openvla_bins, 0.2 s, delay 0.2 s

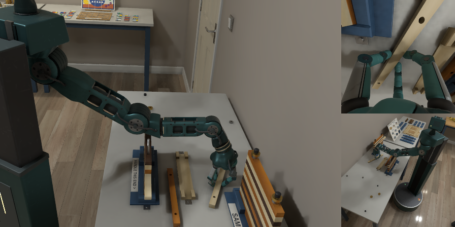R 180 261 1262, -14 84 52, -94 -28 20, 28, tips 0 -26 153, 18 11 153, -17 10 153. Base. Camera 864, 6 -86 -50

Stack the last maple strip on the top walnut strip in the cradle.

128 126 127 128 128 128 10 128 134 126 122 124 124 135 124 124 128 128 128
